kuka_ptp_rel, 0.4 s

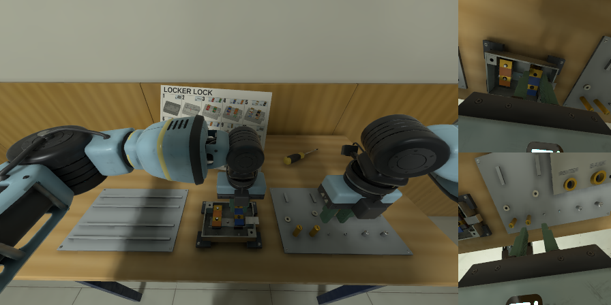R joints 135 59 -98 131 100 -89 71, 383 -241 103, 0 0 -100, 1 -100 0, 29. L joints 119 10 -91 98 90 -89 88, 439 -27 50, 0 1 -100, -1 -100 -1, 23. Torso joints 382. Base. Head 0 40. Camera 208 0 445, 77 0 -64, 0 -100 0

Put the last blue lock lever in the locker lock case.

L: PTP_REL {A1 -0.93, A2 0.06, A3 -0.64, A4 0.03, A5 -1.02, A6 0.66, A7 0.00}
L: GRIP(16.0)
